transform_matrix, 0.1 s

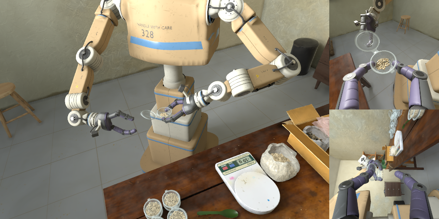R 443 7 892, -20 98 -5, 1 -5 -100, 50, tips 0 -33 146, 0 33 147. L 349 117 901, 19 -84 -51, -97 -22 0, 40, tips 0 27 146, 0 -29 146. Camera 897 425 1458, -66 -38 -65, -42 90 -10
right matrix: 0.979 0.012 -0.205 0.443 0.205 -0.053 0.977 0.007 0.001 -0.999 -0.054 0.892; gripper: 0.050; thumb: 0.000 -0.033 0.146; index: 0.000 0.033 0.147
left matrix: 0.111 -0.975 0.194 0.349 -0.496 -0.224 -0.839 0.117 0.861 -0.003 -0.508 0.901; gripper: 0.040; thumb: 0.000 0.027 0.146; index: 0.000 -0.029 0.146

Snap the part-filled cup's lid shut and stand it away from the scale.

right matrix: 0.979 0.013 -0.204 0.443 0.205 -0.053 0.977 0.007 0.002 -0.999 -0.054 0.892; thumb: 0.000 -0.034 0.146
left matrix: 0.112 -0.975 0.194 0.349 -0.495 -0.224 -0.839 0.117 0.861 -0.002 -0.508 0.901; gripper: 0.025; thumb: 0.000 0.018 0.143; index: 0.000 -0.015 0.143
